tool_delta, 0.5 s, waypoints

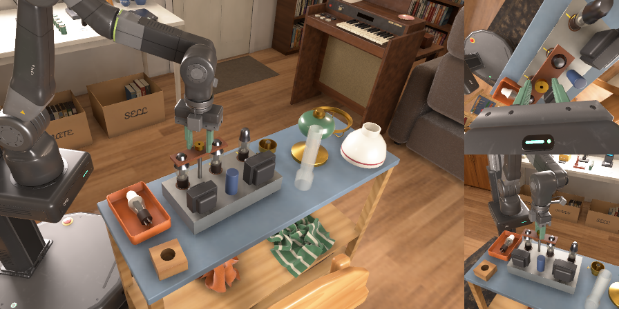R -59 577 732, -1 100 0, 97 1 -23, 42. Camera 747, 3 64 77, 100 -5 0

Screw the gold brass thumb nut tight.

R505493425499500500555
